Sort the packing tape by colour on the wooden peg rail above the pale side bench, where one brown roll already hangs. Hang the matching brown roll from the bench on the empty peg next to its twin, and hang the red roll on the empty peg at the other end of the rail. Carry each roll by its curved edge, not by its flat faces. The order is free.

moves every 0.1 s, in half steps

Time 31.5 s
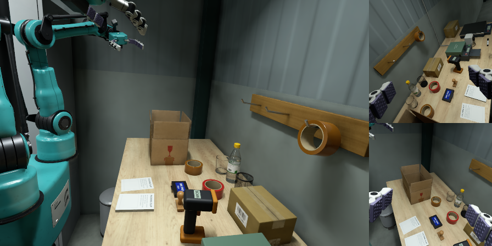C514 R459478384528535589593512466116e361480391 L431479513570536438430519431116e355479454

R497498499 L497498499
R505510506500496500500
R516530517498490501500
R532556532498484505500
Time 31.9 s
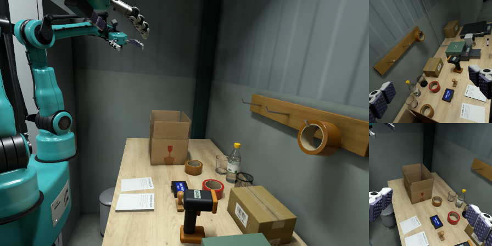C514 R460480385526535590594513468116e361480390 L431479513570536438430519431116e355479454

R545578546494482511500
R555596554490484517500
R559604559484490523500 L497496499
R563610562479496527500
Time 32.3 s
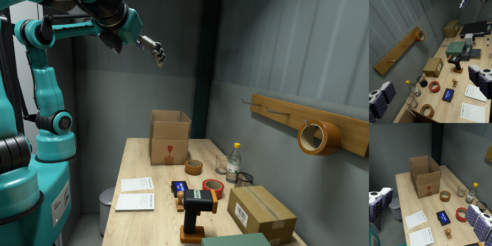C514 R470496394513542590595521476116e365479385 L431479513570536438430519431116e355479454

R563612562475502527500
R563612564472506526500
R565612563469508525500
R565614563470510522500
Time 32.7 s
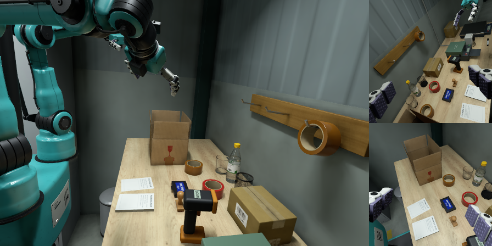C514 R480515405508557582591531470116e371478380 L431479513570536439430519431116e355479454

R567614562469512518500
R566614560470514516500
R566612560470516511500
R566612560471518509500
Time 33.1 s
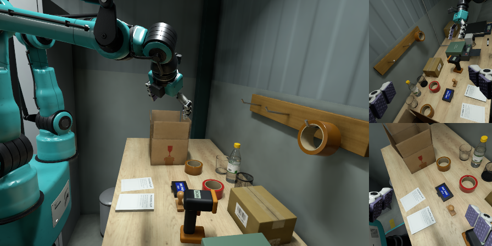C514 R490531414507568573586533461116e379478378 L431479513570536439430519431116e355479454

R567612562471518504500
R567612562474520501500
R566612560475520498500
R568612559477520497500
